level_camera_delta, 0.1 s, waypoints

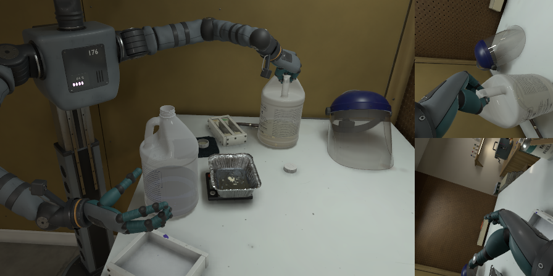R -115 434 571, 80 -34 50, 57 15 -81, 96, tips 15 -13 123, 21 106 124, 4 106 125, -13 107 122, -28 104 102. L 267 396 1132, 4 79 62, -100 0 6, 0, tips 17 -43 122, 17 -52 123, 6 -45 63, -10 -43 55, -22 -42 51. Camera 643, 0 48 88, 100 -1 0

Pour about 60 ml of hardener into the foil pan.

R500500500500500500499t500501500i500499500m500500500r500499500l500500500 L499506483500500500500t510463475i505526486m500500500r500501500l501502501
